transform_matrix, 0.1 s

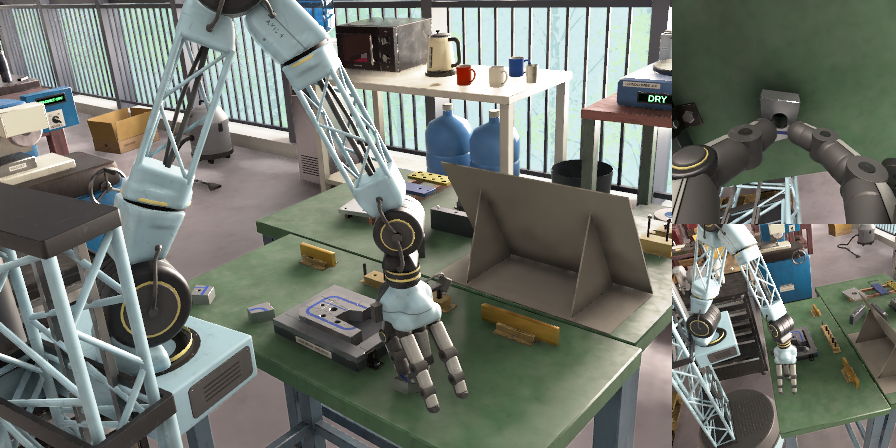R 367 -298 48, 0 0 -100, -41 -91 0, 9, tips 0 -19 176, 30 105 171, 0 13 179, -30 106 171. Camera -524 -843 767, 74 56 -38, 57 -82 -9
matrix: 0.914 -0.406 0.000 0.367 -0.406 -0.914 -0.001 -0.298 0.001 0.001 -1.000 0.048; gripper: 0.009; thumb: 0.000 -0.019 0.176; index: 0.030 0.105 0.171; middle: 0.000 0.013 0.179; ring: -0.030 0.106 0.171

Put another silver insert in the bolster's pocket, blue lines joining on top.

matrix: 0.929 -0.370 0.000 0.367 -0.370 -0.929 -0.001 -0.297 0.001 0.001 -1.000 0.066; gripper: 0.000; thumb: 0.000 0.008 0.164; index: 0.030 0.098 0.175; middle: 0.000 -0.023 0.158; ring: -0.030 0.103 0.173
